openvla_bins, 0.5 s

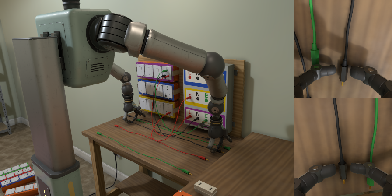R 351 262 1244, 11 94 33, 70 -31 64, 20, tips 0 -20 129, 23 102 129, 0 18 131, -23 103 129. L -102 162 1684, 11 94 34, -69 32 -65, 21, tips 0 20 129, 23 -102 129, 0 -18 131, -23 -102 129. Base. Camera 626, -6 -96 -28

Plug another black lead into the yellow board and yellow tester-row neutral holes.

128 131 129 128 128 128 32 128 131 128 128 128 128 128 125 128 128 128 128 128 131 129 128 128 128 30 128 125 128 128 128 128 128 131 128 128 128 128 128 128 128
